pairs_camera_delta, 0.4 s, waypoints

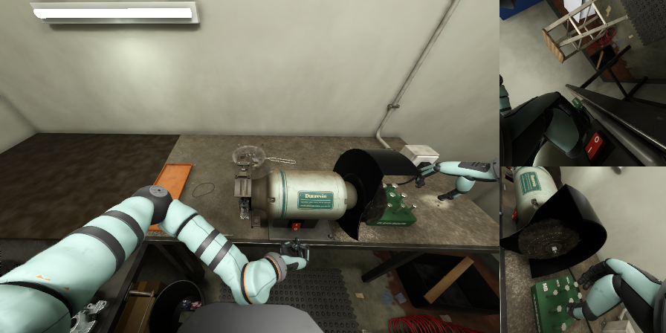R 472 61 432, 5 70 72, -49 -61 62, 34, tips 13 16 104, 17 63 106, 3 63 105. L 144 225 509, 31 -44 84, -92 -37 14, 0, tips 18 -37 67, 15 -41 105, 5 -36 63. Base. Head 2 40. Camera 551, 0 -73 -68

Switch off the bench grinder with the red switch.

R: position x=+0 y=+0 z=+0 grip=+1 thumb thumb_x=+0 thumb_y=+0 thumb_z=+0 index index_x=+0 index_y=+0 index_z=+0 middle middle_x=+0 middle_y=+0 middle_z=+0 | L: position x=+2 y=-18 z=+22 rotation rx=+0.0 ry=+0.2 rz=+0.0 thumb thumb_x=-1 thumb_y=+0 thumb_z=+0 index index_x=+0 index_y=+0 index_z=+0 middle middle_x=+0 middle_y=+0 middle_z=+0
